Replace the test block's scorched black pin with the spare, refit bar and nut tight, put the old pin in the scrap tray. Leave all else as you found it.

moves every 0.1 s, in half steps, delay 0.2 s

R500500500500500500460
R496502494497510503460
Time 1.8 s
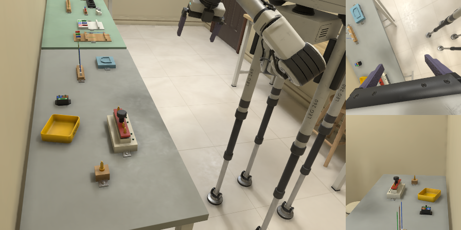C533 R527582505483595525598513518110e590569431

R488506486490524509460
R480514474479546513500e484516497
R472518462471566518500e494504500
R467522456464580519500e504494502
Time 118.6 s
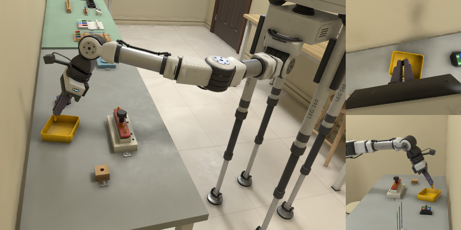C533 R423634440454587481463500593006e541594454

R498530499
R499520502
R500510500
R500504500500500500519
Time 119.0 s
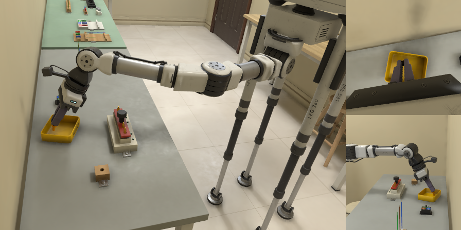C533 R423641439454587481463500593006e540597455

hold
hold
hold
hold
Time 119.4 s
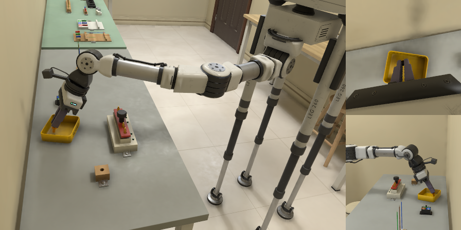C533 R423642439454587481463500593015e540598455

hold
hold
hold
hold
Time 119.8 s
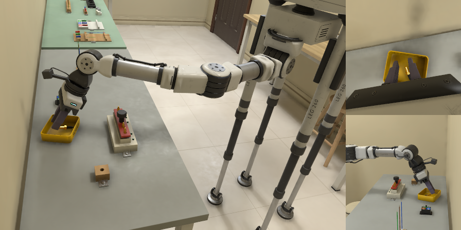C533 R423642439454587481463500593025e540598455

hold
hold
R500484500
R500464500500500500534
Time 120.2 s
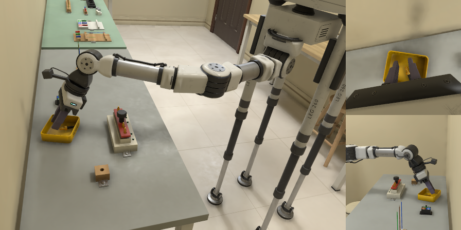C533 R423641439454587481463500593025e540598455

R506438502501500498500
R511420505502500496500e498452506
R523418507503500493500
R532426511505500489500
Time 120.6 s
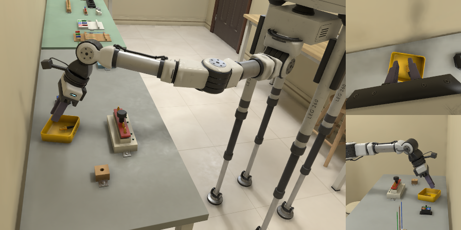C533 R424630440455587482463500593034e540591455

R530442511505500487500
R524454510505500489500
R517470507
R511482505502500496500
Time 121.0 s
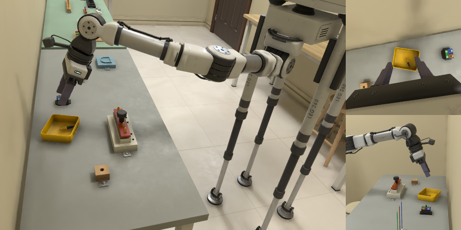C533 R430615442462591485463500593059e540583456

R506492502
R502496501
hold
hold
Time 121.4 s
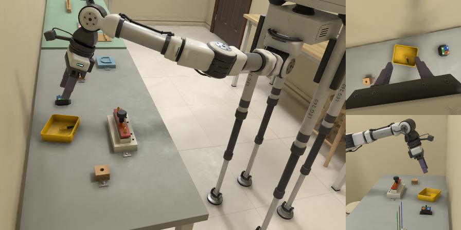C533 R432613443464592485463500593059e541582457

hold
hold
hold
hold
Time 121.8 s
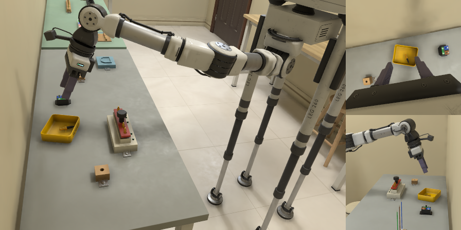C533 R432613443464592485463500593059e541582456

hold
hold
hold
hold
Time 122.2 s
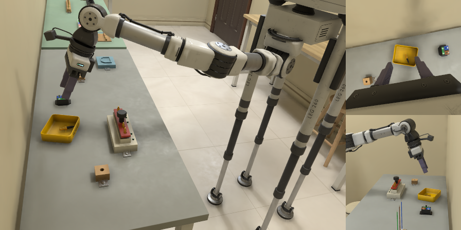C533 R432613443464592485463500593059e541582456

done
